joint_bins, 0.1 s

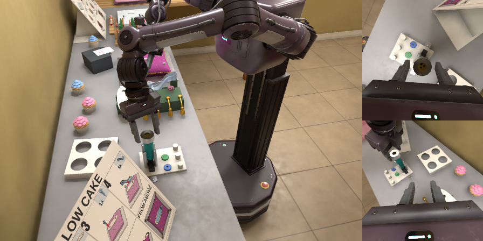R joints 111 52 -94 127 -56 -13 -50, 506 -52 231, 59 43 -68, 59 -80 0, 36. L joints 120 5 -133 67 -80 32 55, 592 163 146, 2 28 -96, 100 8 4, 58. Torso joints 705. Base. Camera 816 735 740, -39 -64 -66, -85 52 -1

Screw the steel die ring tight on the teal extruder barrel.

128 128 128 128 128 128 128 83 127 134 132 126 129 132 161 135 128 128 128 128
